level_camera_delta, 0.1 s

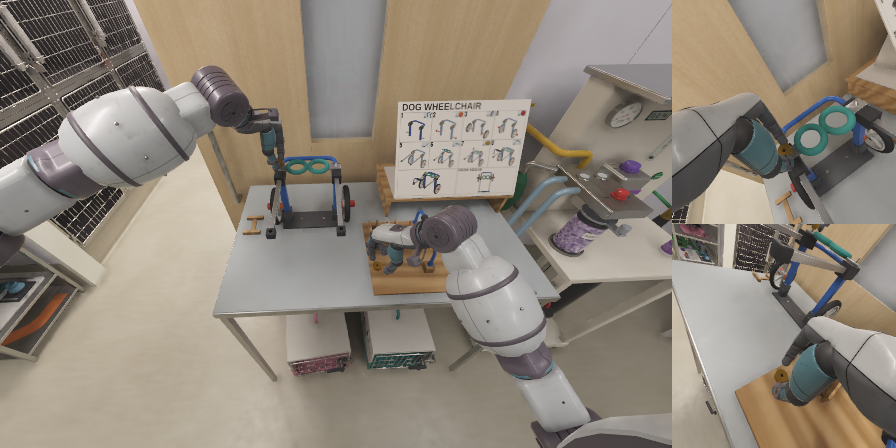R 128 600 410, -8 100 -5, -62 -1 78, 21, tips 21 29 153, 23 87 155, 9 54 93. L -169 400 630, 9 100 3, -13 4 -99, 10, tips 20 -36 153, 23 -78 154, 9 -56 79. Head -3 47. Camera 1536, 0 73 68, 100 0 0

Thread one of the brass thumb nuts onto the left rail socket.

R500500500500500500499t500500500i499500500m500500500 L500504500500500500490t501492498i501508498m500501501
